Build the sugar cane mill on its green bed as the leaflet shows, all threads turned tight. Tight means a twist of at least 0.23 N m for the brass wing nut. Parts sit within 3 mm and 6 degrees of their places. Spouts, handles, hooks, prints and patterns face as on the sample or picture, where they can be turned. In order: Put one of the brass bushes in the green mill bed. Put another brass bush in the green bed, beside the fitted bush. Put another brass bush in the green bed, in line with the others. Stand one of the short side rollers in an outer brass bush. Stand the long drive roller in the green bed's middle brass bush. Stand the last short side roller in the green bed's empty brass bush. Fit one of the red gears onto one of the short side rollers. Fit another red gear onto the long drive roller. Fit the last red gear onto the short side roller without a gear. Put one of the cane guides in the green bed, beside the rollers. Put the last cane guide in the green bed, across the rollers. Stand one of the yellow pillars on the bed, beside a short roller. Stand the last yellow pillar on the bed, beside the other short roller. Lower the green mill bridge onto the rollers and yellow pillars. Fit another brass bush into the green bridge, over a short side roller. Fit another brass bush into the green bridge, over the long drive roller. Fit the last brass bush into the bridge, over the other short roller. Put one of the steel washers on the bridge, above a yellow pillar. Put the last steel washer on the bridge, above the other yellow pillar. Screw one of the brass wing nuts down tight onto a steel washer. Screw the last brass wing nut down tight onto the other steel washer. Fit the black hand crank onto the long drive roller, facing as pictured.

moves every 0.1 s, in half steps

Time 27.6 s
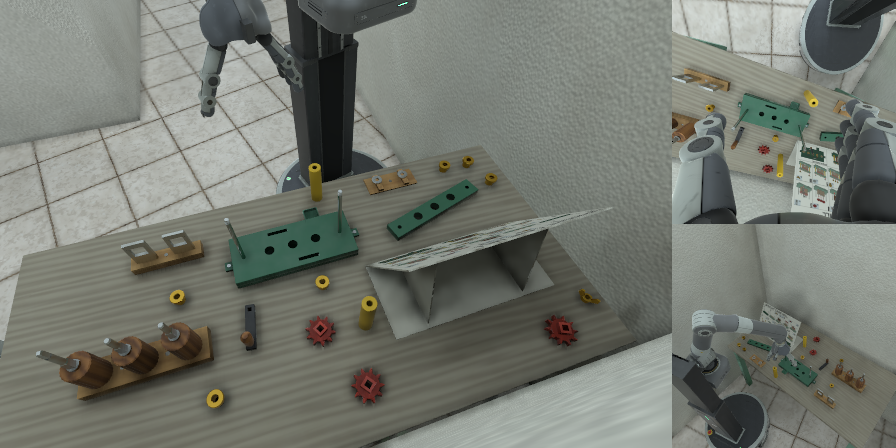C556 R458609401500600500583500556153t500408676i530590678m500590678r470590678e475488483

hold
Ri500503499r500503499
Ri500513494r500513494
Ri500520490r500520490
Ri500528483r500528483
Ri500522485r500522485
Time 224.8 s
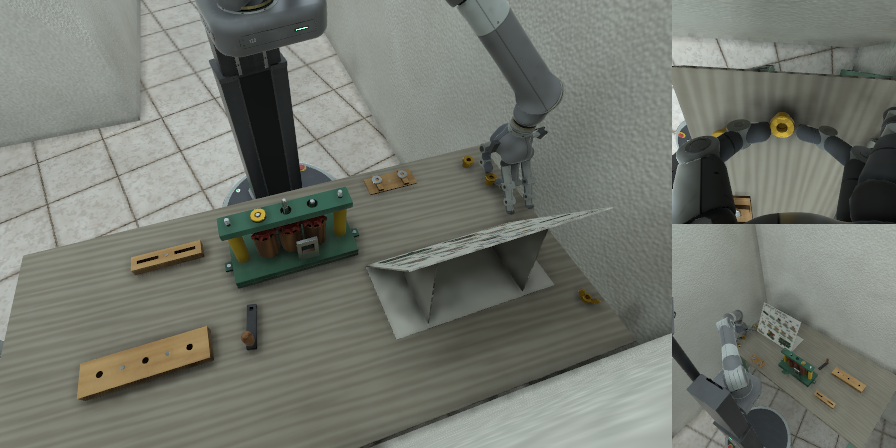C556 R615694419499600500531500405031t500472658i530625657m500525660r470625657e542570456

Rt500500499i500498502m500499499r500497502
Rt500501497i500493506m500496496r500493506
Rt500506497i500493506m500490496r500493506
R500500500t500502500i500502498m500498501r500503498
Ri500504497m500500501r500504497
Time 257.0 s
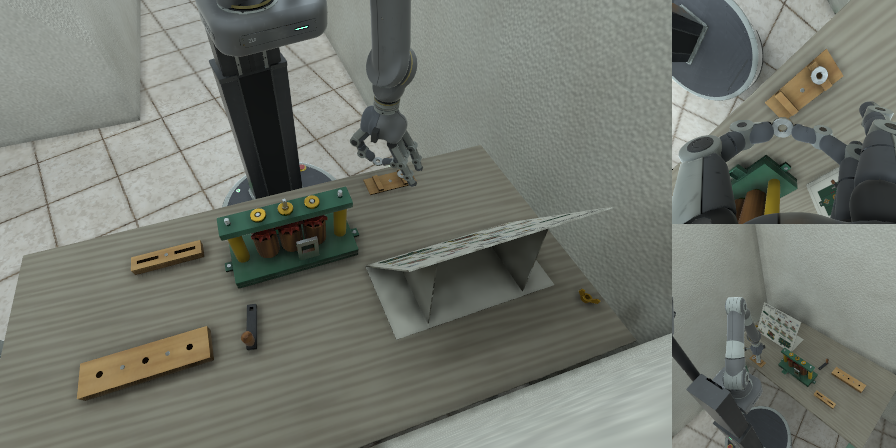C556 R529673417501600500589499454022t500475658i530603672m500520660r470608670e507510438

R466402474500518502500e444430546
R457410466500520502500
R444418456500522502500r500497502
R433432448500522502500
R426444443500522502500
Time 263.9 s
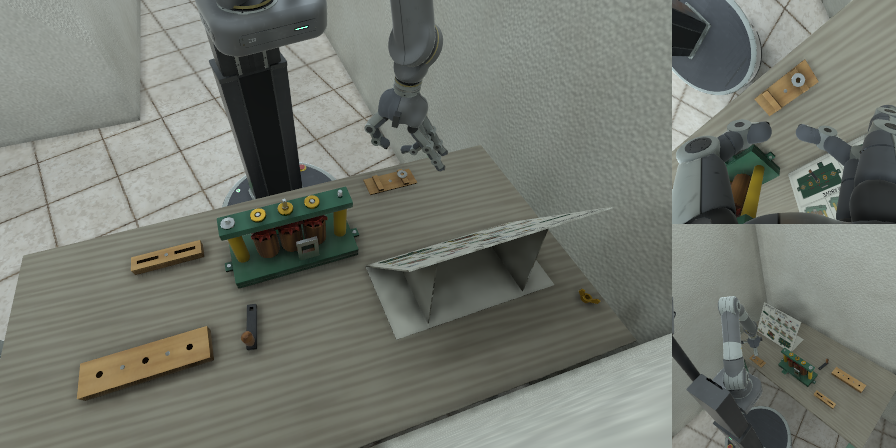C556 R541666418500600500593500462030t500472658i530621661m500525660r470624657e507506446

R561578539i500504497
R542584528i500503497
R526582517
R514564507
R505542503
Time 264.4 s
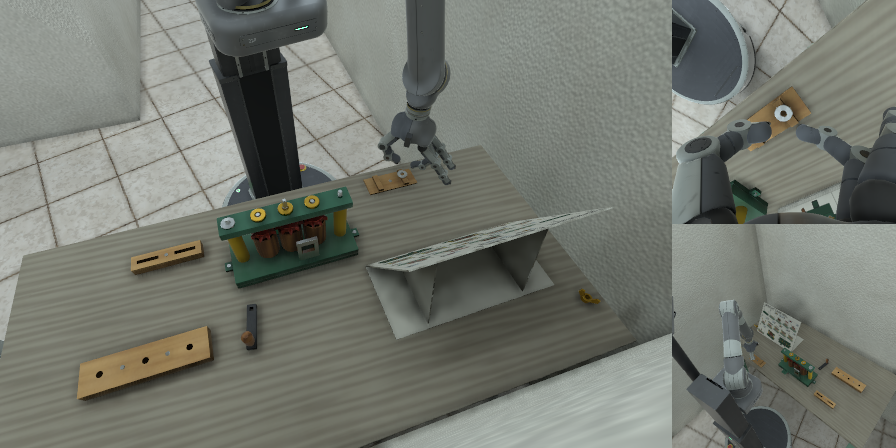C556 R550686424500600500593500462030t500472658i530625657m500525660r470624657e522524444

R498520500
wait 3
R500500500
hold
hold
R502508500
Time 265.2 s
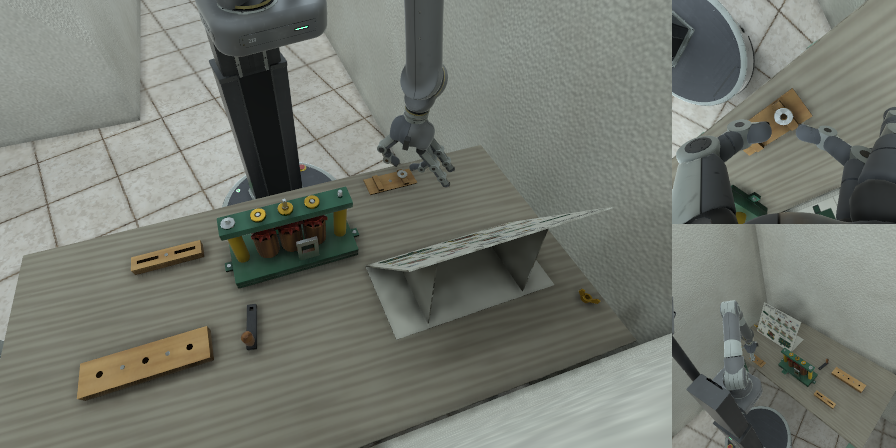C556 R550688424500600500593500462030t500472658i530625657m500525660r470624657e523526443

R502516502
R502526502
R502532502
R500528500
R500518500t500504500m500496500
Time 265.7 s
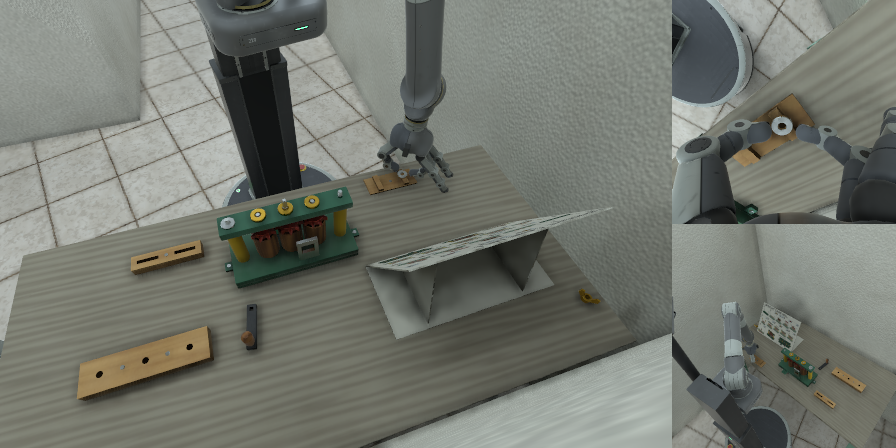C556 R551695424500600500592500462030t500472658i530625657m500525660r470624657e526531442

R500510500t500508500m500492500
Rt500502499i500498502m500497499r500499502
Rt500502500i500500501m500498500r500501500
R498500500t500499499m500497499r500500501
Rt500501499i500497502m500495498r500496503
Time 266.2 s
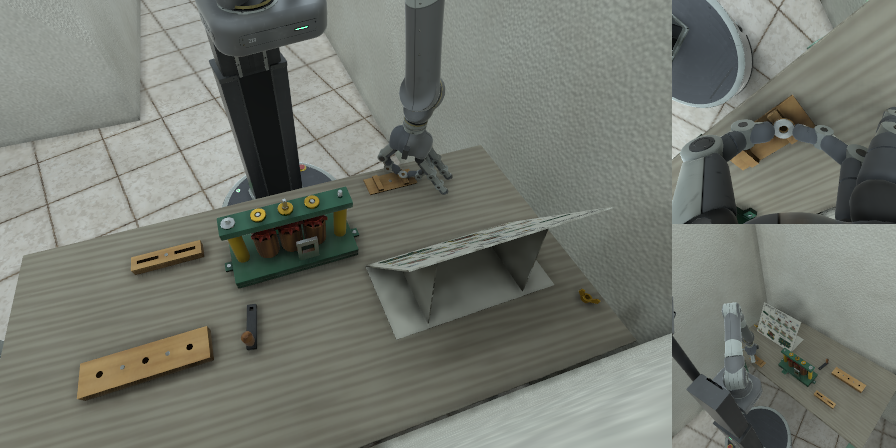C556 R551696424500600500592500462021t500476658i530625657m500521660r470625657e526533441

Rt500503498i500493506m500492497r500493506
R500498500i500491507r500492506
R500488500t500505498i500493506m500492497r500492506
R497474496500502500500i500495504r500492506
R487460484500506500500t500506498i500497502r500492505
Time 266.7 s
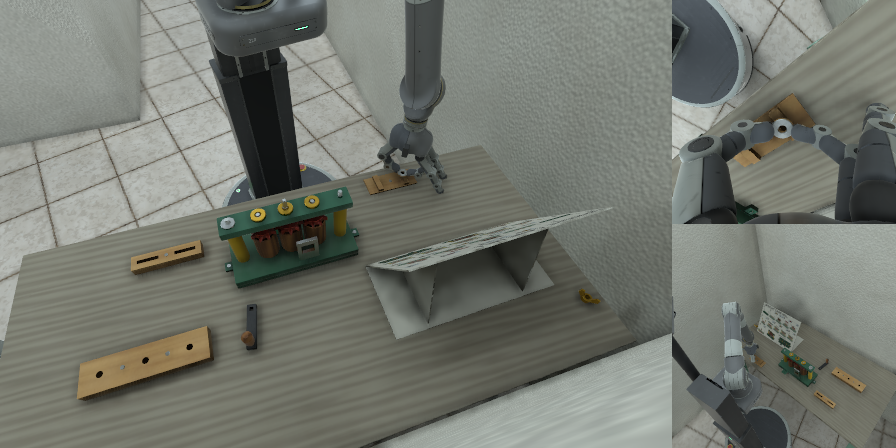C556 R551694424500600500592500462020t500476658i530611668m500519660r470615665e525530442

R474452470500512502500t500506497r500492505
R459446455500518502500i500498501r500492505
R450440443500524500500r500492505e454450485
R445440437500528500500r500492505
R443440436500532500500r500492504
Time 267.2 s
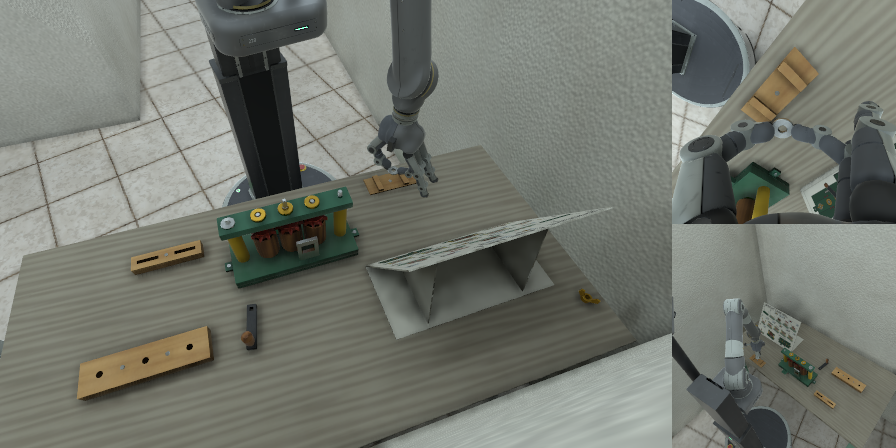C556 R539678411500600500583500445020t500476658i530604673m500519660r470602673e514517438

R443442436500534500500
R443442436502536502500
R443442436502538502500r500497501
R443444436500536500500
R442444434500534500500
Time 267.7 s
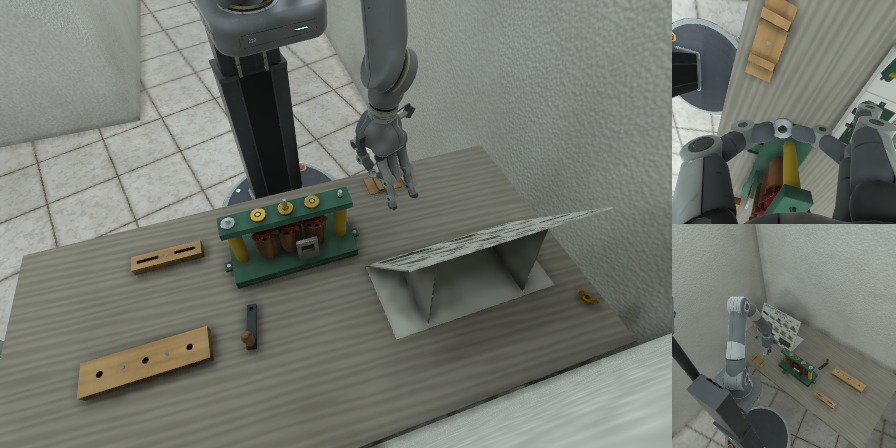C556 R523662393501600500560500420020t500476658i530603673m500519660r470595676e500506435

R442444434500534502500
R442446434500532502500
R445448435500528500500
R447456439500522500500
R455468450500516502500
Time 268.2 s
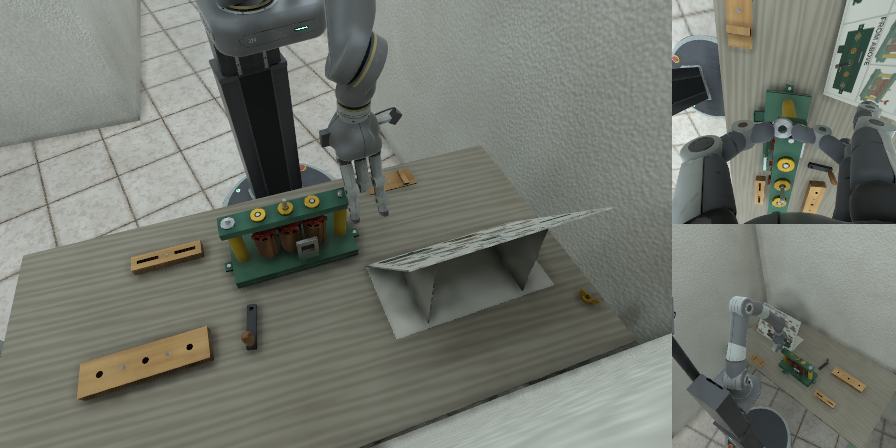C556 R508648376501600501535500406020t500476658i530603673m500519660r470594676e490500434

R471488467500510502500
R484504483
hold
R499502496
hold
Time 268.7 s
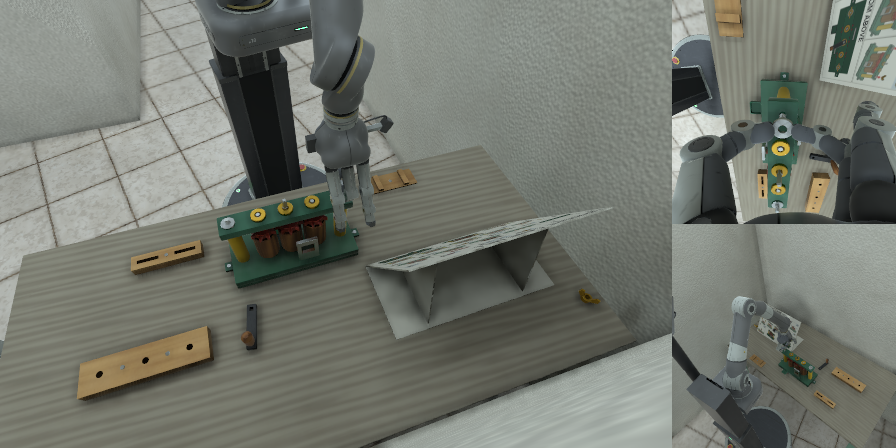C556 R503647371500600501531501405020t500476658i530603673m500519660r470594676e489501431

hold
hold
R500508502498502500500
R502514502
R502518502498500502500
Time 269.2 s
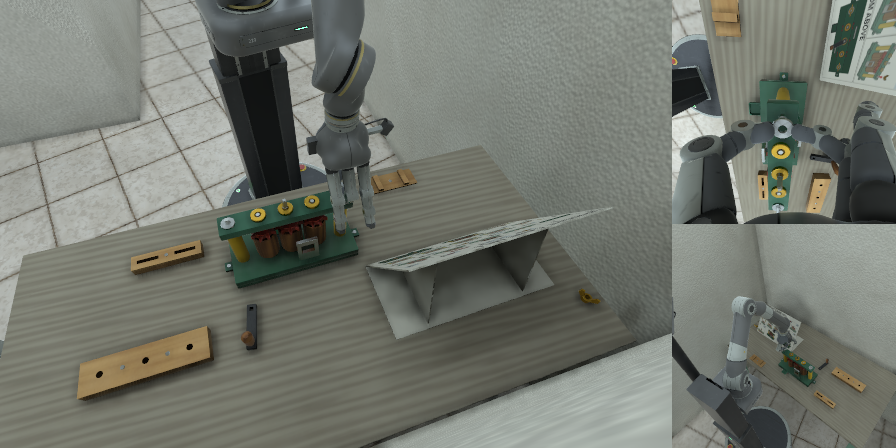C556 R504649371500600500530500405020t500476658i530603673m500519660r470594676e490502431

R500518500
R500516500
R500514500
R500516500
R500518500
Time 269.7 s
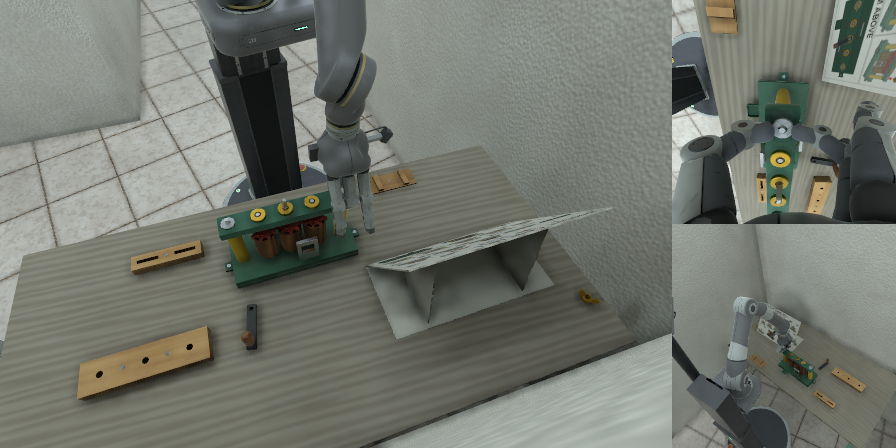C556 R503654371499600499530500405020t500476658i530603673m500519660r470594676e492505429

R500516500
R500512500
R500508500
hold
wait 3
Rt500503501i500504498m500495500r500502499
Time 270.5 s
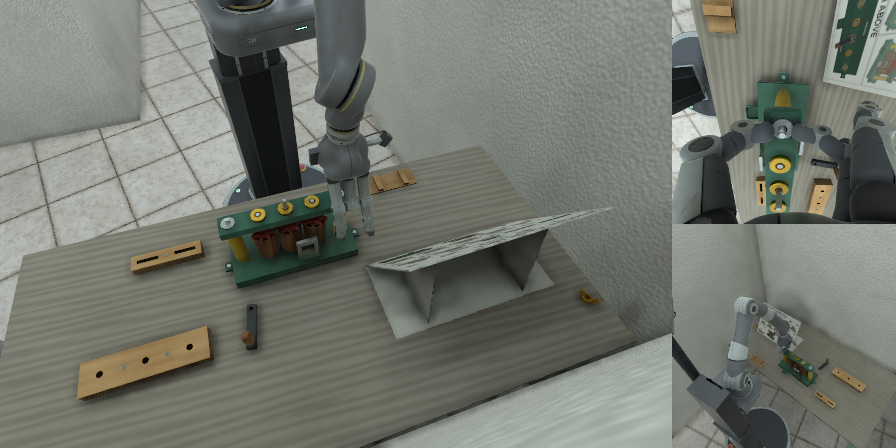C556 R504656371499600499530500405020t500476658i530603673m500519660r470594676e492506427

Rt500490512i500506496m500511512r500510495
Rt500461522i500511492m500540521r500517491
Rt500438518i500516487m500559518r500522487
Rt500435511i500514489m500560512r500516489
Ri500511491m500535499r500514489
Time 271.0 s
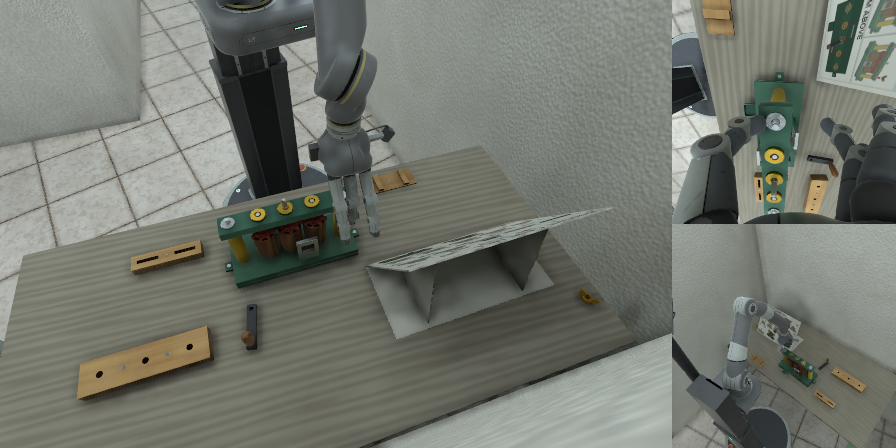C556 R504652370499600500530500405103t500446681i530619662m500571682r470616664e491504428

Rt500463495i500506495m500517497
Rt500487495m500510497
hold
Rt500506499m500493499
R502498498t500510500m500489500
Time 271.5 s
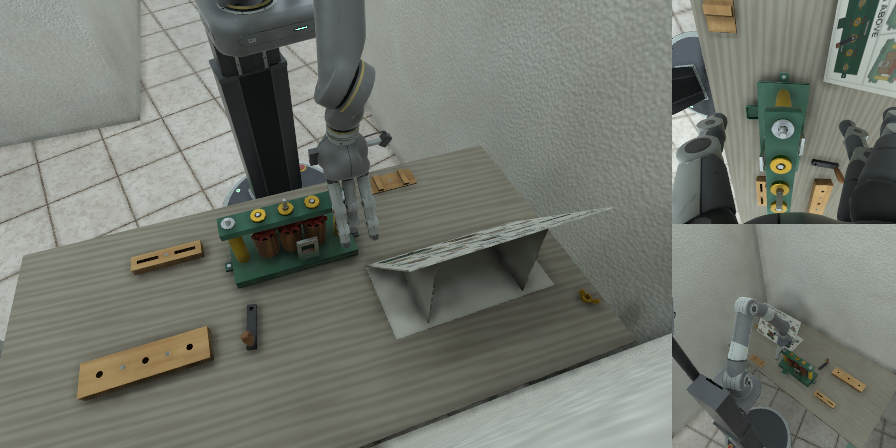C556 R503656371499600499530500405153t500410676i530624657m500587678r470624657e492506427

R507498503t500510500m500489500e510500508
R520498508t500510499m500489499
R543500520t500508499m500489499
R565500530t500507499m500489499
R583500539t500506499m500490500
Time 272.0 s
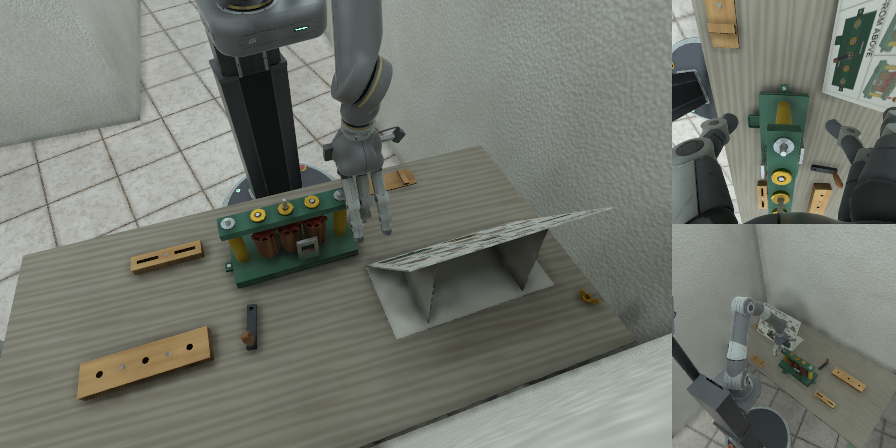C556 R512656375499600499530500405119t500425676i530624657m500568678r470624657e497507431

R594500545t500507500
R599502546t500508500
R599502546t500509500
R594500545t500499500i500499501m500494500r500499501
R588500542t500499500i500501500m500499500r500501500
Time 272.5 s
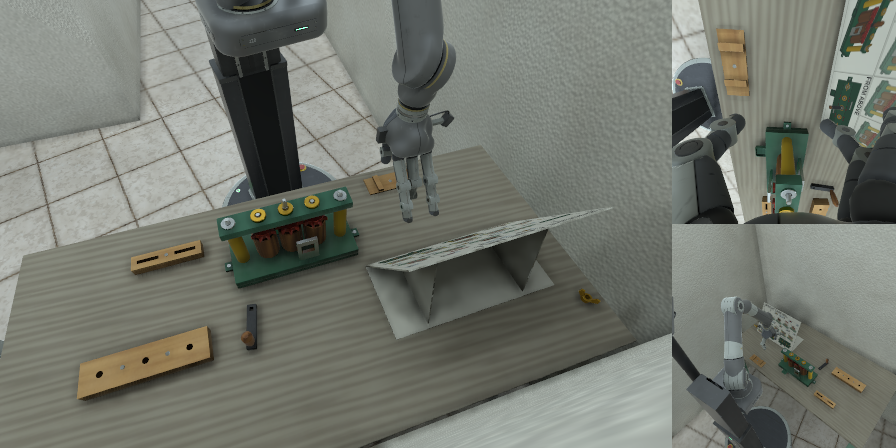C556 R539656387499600499530500405103t500434676i530624657m500560678r470624657e510510442

R572500535t500503500
R551500523t500503500i500499501m500498500r500499500
R527500511t500505500i500499501m500501500r500499500
R509500504i500501499r500502498
Rt500502500
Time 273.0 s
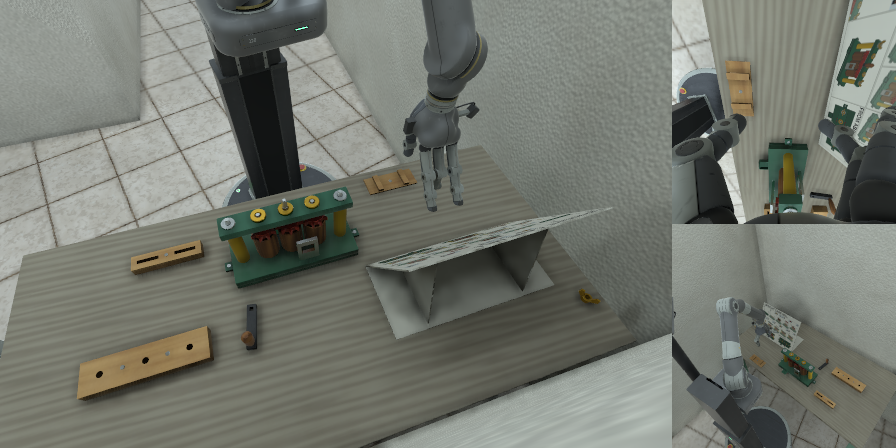C556 R551656393499600499530500405100t500436676i530624658m500559678r470620661e515513447

R500500500i500501499r500505496
Ri500501499r500504496
Rr500502498 B500500504
Ri500502498 B500500517
B500500534
